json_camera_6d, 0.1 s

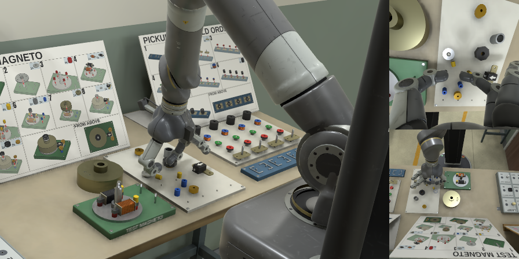R -77 91 1600, -16 80 58, 66 -35 67, 22, tips 0 -24 158, 30 122 159, 0 21 160, -30 124 157. Camera 778, 11 -91 -40
{"arm": {"position": [-0.077, 0.091, 1.600], "rotation": [-0.736, -0.487, 0.470, 0.658, -0.351, 0.666], "gripper": 0.022, "thumb": [0.000, -0.024, 0.158], "index": [0.030, 0.122, 0.159], "middle": [0.000, 0.021, 0.160], "ring": [-0.030, 0.124, 0.157]}}

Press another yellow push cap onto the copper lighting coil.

{"arm": {"position": [-0.082, 0.093, 1.611], "rotation": [-0.820, -0.468, 0.328, 0.529, -0.406, 0.745], "gripper": 0.022, "thumb": [0.000, -0.024, 0.158], "index": [0.030, 0.125, 0.157], "middle": [0.000, 0.021, 0.160], "ring": [-0.030, 0.125, 0.157]}}
